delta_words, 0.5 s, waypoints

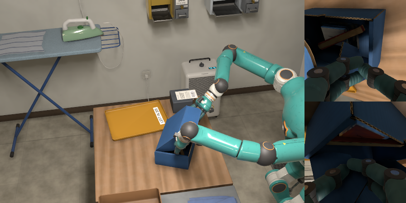R 119 1272 1483, -71 59 -39, 47 -3 -88, 2, tips 0 -17 147, 12 -3 142, -12 7 147. L 63 1239 1285, -16 83 54, -35 47 -81, 0, tips 0 13 145, 12 3 144, -12 4 143. Base. Camera 2197, -3 61 79, 100 4 0

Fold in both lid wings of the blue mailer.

R right 1 up 4 near 10 ccw 3 tipleft 1 close 2t500520493i500500500m500491495 L right 6 up 3 near 32 tipnear 1t500494498i500500500m500498501 B500500500
